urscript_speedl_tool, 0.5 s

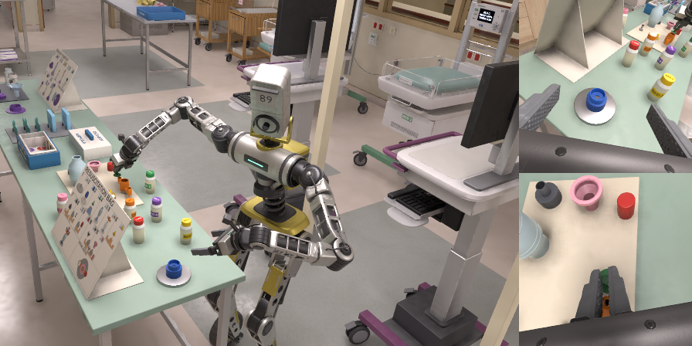R -525 1079 1976, -45 81 37, 64 0 77, 9. L -79 968 1334, -80 45 40, 45 0 89, 110. Base. Camera 1159, 5 46 88, 100 -10 0

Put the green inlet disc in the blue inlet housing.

speedl(in_tool([-0.078, -0.125, -0.182, 0.40, 0.00, -0.56]), a=5) # right
rq_move(255) # right
speedl(in_tool([0.000, 0.000, 0.000, 0.00, 0.00, 0.00]), a=5) # left
rq_move(0) # left
set_base([0.000, 0.000, 0.000])
